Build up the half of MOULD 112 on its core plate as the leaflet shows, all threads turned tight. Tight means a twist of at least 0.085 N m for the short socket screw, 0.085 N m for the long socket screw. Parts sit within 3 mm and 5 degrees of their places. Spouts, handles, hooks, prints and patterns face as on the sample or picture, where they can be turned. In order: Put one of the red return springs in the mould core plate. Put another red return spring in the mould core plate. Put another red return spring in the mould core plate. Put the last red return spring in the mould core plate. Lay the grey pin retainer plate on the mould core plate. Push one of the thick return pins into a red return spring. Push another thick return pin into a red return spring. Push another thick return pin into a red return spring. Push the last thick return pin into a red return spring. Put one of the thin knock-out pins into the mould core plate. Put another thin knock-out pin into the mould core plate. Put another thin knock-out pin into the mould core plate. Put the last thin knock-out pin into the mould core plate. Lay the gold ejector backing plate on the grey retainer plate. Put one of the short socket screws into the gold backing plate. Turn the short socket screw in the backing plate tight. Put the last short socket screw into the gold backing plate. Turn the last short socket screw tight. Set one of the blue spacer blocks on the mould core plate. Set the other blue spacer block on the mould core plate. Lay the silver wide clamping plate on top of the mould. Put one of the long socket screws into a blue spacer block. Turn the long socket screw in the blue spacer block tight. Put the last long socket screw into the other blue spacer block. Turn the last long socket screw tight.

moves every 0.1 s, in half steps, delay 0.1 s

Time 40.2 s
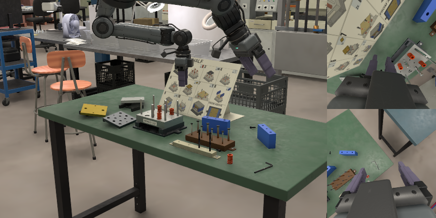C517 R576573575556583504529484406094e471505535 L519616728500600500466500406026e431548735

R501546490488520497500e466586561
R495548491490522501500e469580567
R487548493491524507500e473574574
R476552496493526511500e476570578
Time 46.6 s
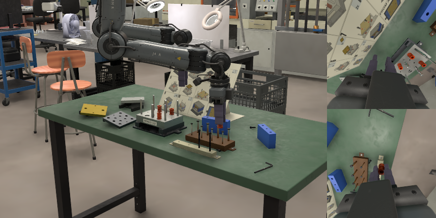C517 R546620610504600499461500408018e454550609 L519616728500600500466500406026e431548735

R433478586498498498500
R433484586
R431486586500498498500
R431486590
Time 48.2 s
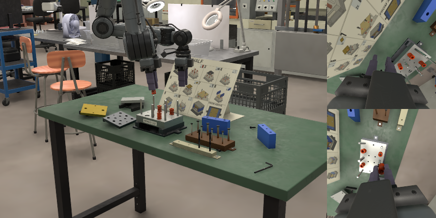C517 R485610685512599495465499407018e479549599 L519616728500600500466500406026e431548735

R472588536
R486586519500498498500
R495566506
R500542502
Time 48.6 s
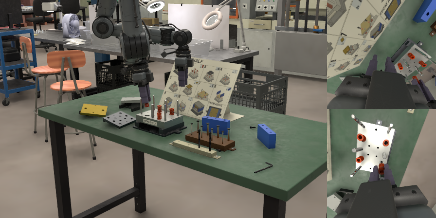C517 R478628694515599494466500406018e474551610 L519616728500600500466500406026e431548735

R500524500
R500516498
R500508500
R500504500
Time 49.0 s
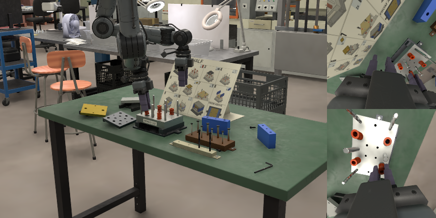C517 R478634694515599495466500406018e471551612 L519616728500600500466500406026e431548735

hold
hold
hold
R504504496
R509510495
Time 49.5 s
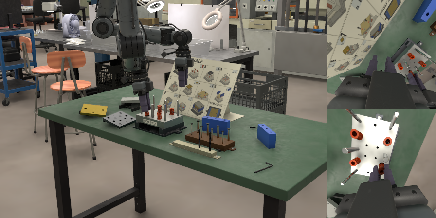C517 R478635694515599495466500406018e471551612 L519616728500600500466500406026e431548735

R504508498500500502500e502500498
R500506502502500504500
R500508500505500511500
R502512500508500517500
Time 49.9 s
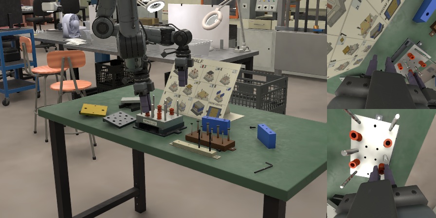C517 R479636694513599495466499406018e471551612 L519616728500600500466500406026e431548735

R504514498508500517500
R504514498507500513500
R502516498503500506500
R502516498
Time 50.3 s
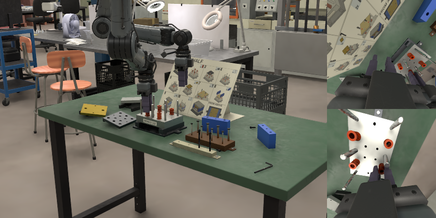C517 R479636694501600499466500406018e464551610 L519616728500600500466500406026e431548735

hold
hold
R502510498
R502504498
R502500498498500496500
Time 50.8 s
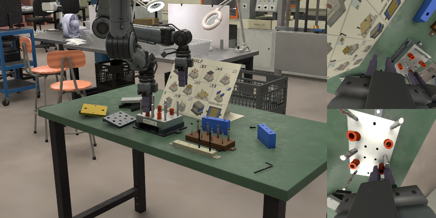C517 R479636694501600499466500406018e463551610 L519616728500600500466500406026e431548735

R500498500497500490500
R500496502496500483500
R500496500494500483500
R500496498495500487500
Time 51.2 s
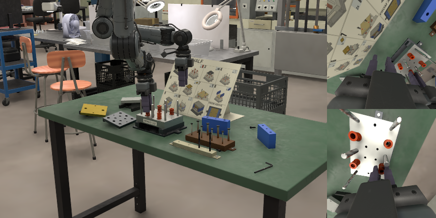C517 R480635694508600497466500406018e468551610 L519616728500600500466500406026e431548735

R500496500497500492500
hold
hold
hold
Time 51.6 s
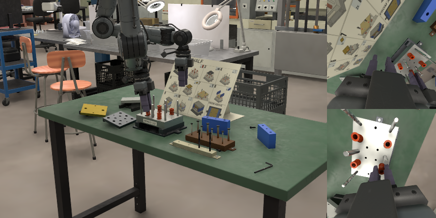C517 R480635693515599495466500406018e472551611 L519616728500600500466500406026e431548735

R496506502
R491508505
R491506505
R496504502502500504500
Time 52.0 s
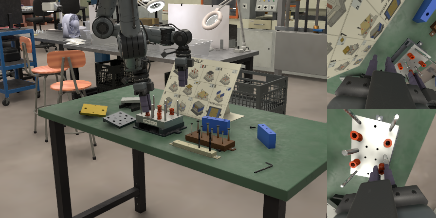C517 R479636694515599495466500406018e472551612 L519616728500600500466500406026e431548735

R500504500505500513500
R502504498506500519500
R502504498506500517500
R502504498505500513500
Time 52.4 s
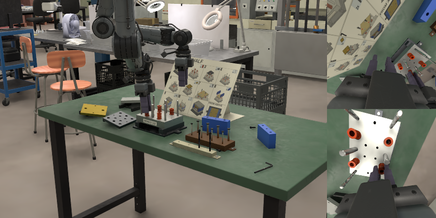C517 R479637694506600497466500406018e466551611 L519616728500600500466500406026e431548735

R502502498503500506500
hold
hold
hold
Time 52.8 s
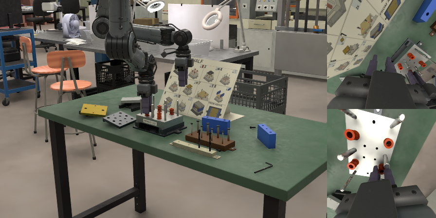C517 R479637694501600500466500406018e462551610 L519616728500600500466500406026e431548735

R500502500500500502510
R500502500500500502508
hold
hold
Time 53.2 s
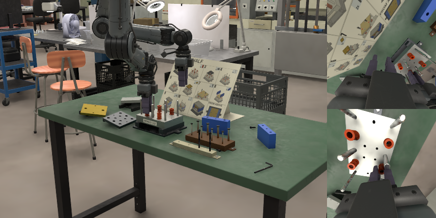C517 R479637694500600500466500406019e462551610 L519616728500600500466500406026e431548735

hold
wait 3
R500490500
R500478500
R500462500
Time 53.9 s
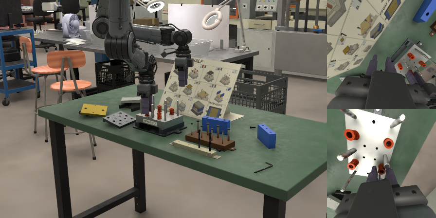C517 R479636694500600500466500406026e462551610 L519616728500600500466500406026e431548735

R500446500
R500438500
R500442500
R500456500
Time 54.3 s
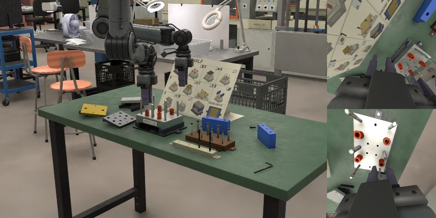C517 R479625694500600500466500406026e463551607 L519616728500600500466500406026e431548735

R500474500
R500490500
hold
hold
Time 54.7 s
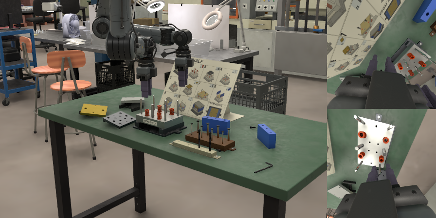C517 R479619694500600500466500406026e464551606 L519616728500600500466500406026e431548735

B497503500
B490512500
B480525500
B471534500
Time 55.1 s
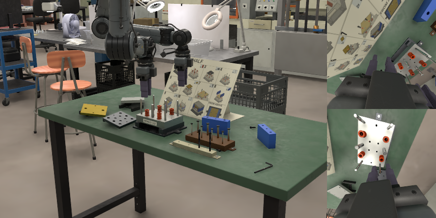C517 R478619695500600500466500406026e462551607 L518616729500600500466500406026e429548737

B467539500
B468537500
B474531500
B483520500
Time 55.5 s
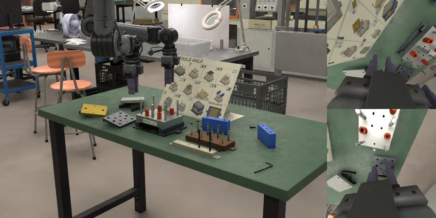C517 R462619711500600500466500406026e447551622 L502616745500600500466500406026e415548751

R504498496
hold
hold
hold
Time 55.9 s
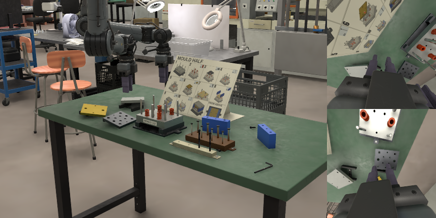C517 R457619715500600500466500406026e442551627 L498616749500600500466500406026e410548756

hold
hold
hold
R500500500500500500494 L500500500500500500494
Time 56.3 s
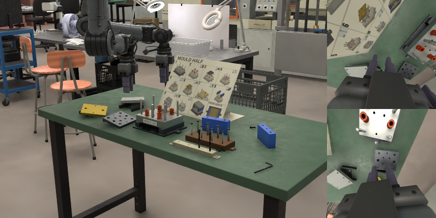C517 R457619715500600500466500406026e442551626 L498616749500600500466500406026e410548756

R496502498500496500500 L496502498500504500500
R493506493502490502500 L492506495502510500500
R487512489502480504500 L487510493502520502500
R483516486502472504500 L481512490502528502500
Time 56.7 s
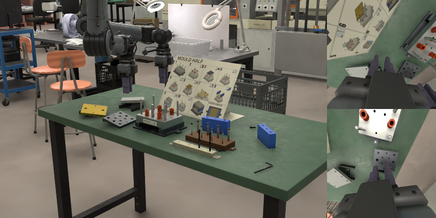C517 R456619714499600501471500404020e441551626 L496617748500600501461501408020e409548757

R480520482504468504500 L477514488502534502500
R478522480506466505500 L473518487504536504500
R478522480506464505500 L473518485504536504500
R480520480506464505500 L475516486502536504500
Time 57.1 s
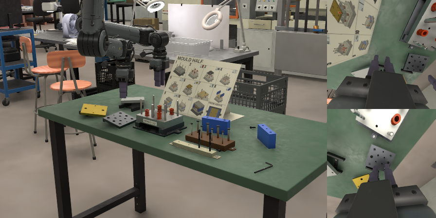C517 R452624710495600503496503400020e437550622 L491620746497600504438501421020e408547763

R476520480504466504500 L475516486502536504500
R476520480504466504500 L475518486502536504500
R478522482506464505500 L477516488502536504500
R480522480508464505500 L475516486501536506500
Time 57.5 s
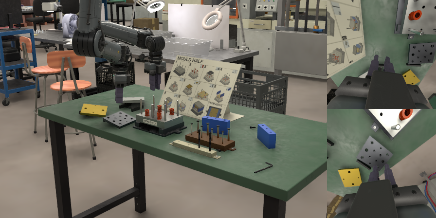C517 R447628706491599504523507403020e434549618 L486624743496600506419500442020e409546770

R480520480508466503500 L473518485501536506500
R478520480508466503500 L475518486501536506500
R478522480508466505500 L477516488501536506500
R478522480508466505500 L475516486501536506500
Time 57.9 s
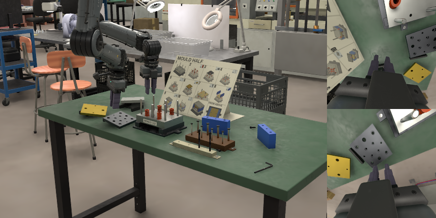C517 R442633701487599507548513413020e433549614 L480628739493599509406497466020e412546775

R478520482508464503500 L473516485499534506500
R480522482508466501500e523500486 L475516486499534506500
R483524484508468503500e525500490 L475518486501536508500
R489522491508470503500 L477518488501536508500
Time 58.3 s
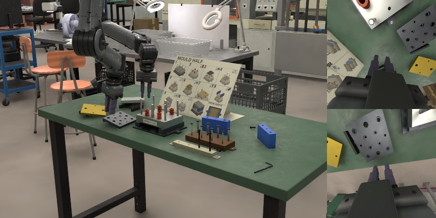C517 R437638697483598509569519430020e436548611 L474632736492599512401492493020e415545780

R494518495506478503500 L475516488499536508500
R498512498504488500500 L473516487499536508500
R500504500502496500500 L473518485499536508500
L477516486499534508500
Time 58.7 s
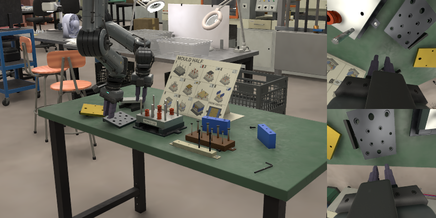C517 R436642696480597510578522441020e439548611 L469635733489598515403486521020e420546782

R500500502500500500500 L475516486499534508500
L475516486499534508500
R500500500 L477516488499534508500
L479514488499530508500
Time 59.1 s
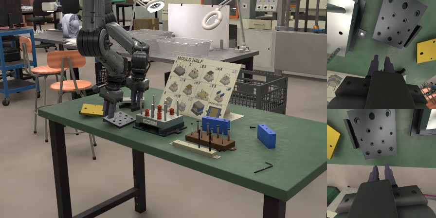C517 R436642696480597510578522442020e439548611 L463639730488598518413481546020e425546783

L485510490499522506500
L491506493498514504500
hold
hold
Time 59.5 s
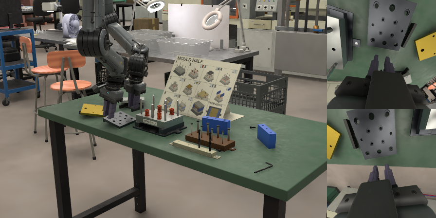C517 R436642696480597510578522441020e439548611 L461641728487597519422478558020e429546782

L498500500
hold
hold
hold
R500510502500500500540 L498510502502500500540
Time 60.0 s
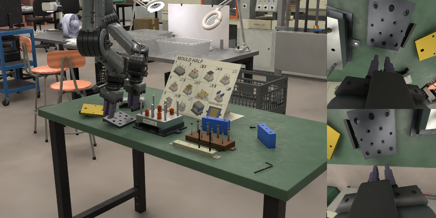C517 R436642696480597510578522441020e439548611 L460641728487597518422478558020e429546782

R500520504502500500540 L496520502502500500540
R499526508502498500540 L496524502502500500540
R497528508502498500540 L496526504500500500540
R497526508502500500540 L496526504500500500540
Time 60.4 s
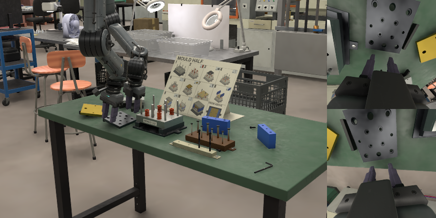C517 R436646697480597511578523442046e440549613 L460645729486597520422477558045e431546782

R498524504500500500527 L496524504500498500528
R498520504 L496520502
R497518506 L494518501
R501510508502502498500 L494512495
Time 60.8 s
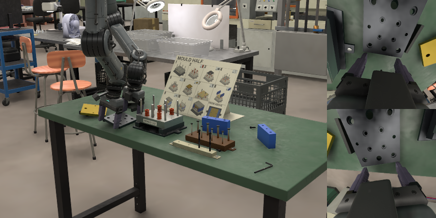C517 R435651698480597511578523442080e441550616 L458651730486597520421477557080e434546782

R507500511 L493506489498500502500
R509498511502500498500 L489504487496500504500
R510496517504500496500 L487502487
R514494523506502497500 L482504482496500504500
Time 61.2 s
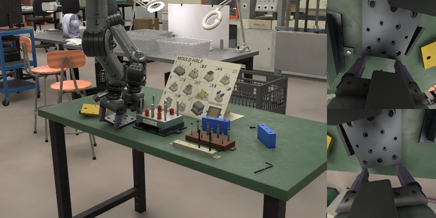C517 R436652699481597512579522442080e442550618 L458652729485597519422477558081e435547781

R517494530506502497500 L478506478
L476506476494500503500
hold
hold
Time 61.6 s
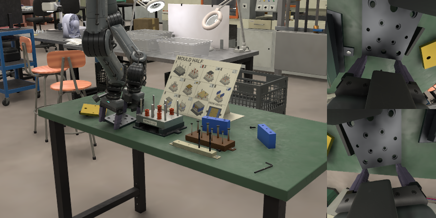C517 R436652699481597512579522442080e442550618 L458652729485597519422477557081e434547781

R517484530 L476496476
R519474530 L478486476
R521454530505504492500 L480466476492500499500
R523438528501504488500 L484446474486500497500
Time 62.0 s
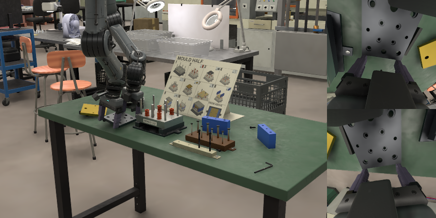C517 R435650699481597511579522442080e441550617 L457650729486597519421477557081e434547782

R521424528499502486500 L480432474484500494500
R521414528498502484500 L480424474483500492500
R521410528498502484500 L481420472481502492500
R523412528498502484500 L483420472481502492500
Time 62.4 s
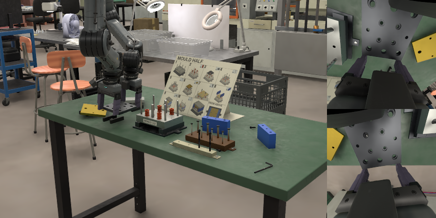C517 R435635699489599503580511441080e440549613 L457636729494599512420487558081e428543791

R530416523500502484500 L491426467480502494500
R542426518499504486500 L502434462482504494500
R566448506503504490500 L527456448486504499500
R591470499507506493500 L552476441488506503500
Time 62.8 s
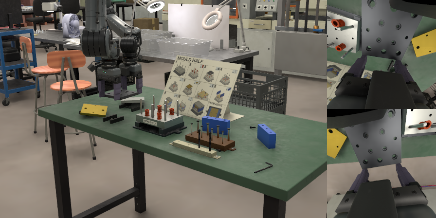C517 R439620698497600496580500440080e442549612 L462621728502600506420498560081e424539797

R605482490507506495500 L567490430490508503500
R611486491509508495500 L573494433492508503500
R613488491511508495500 L575496433491508505500
R614488487511508493500 L575498429491508505500
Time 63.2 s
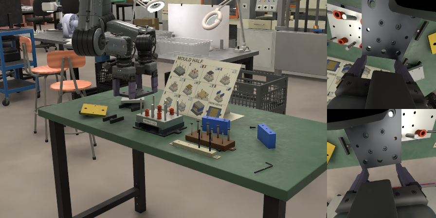C517 R457619691497600495578500437080e436547608 L481620719502600505422499563081e425547780

R611486491511508493500 L573498433492508503500
R607486494509508493500 L566496438492508503500
R588486501 L546496444
R566486506 L521498454491504505500
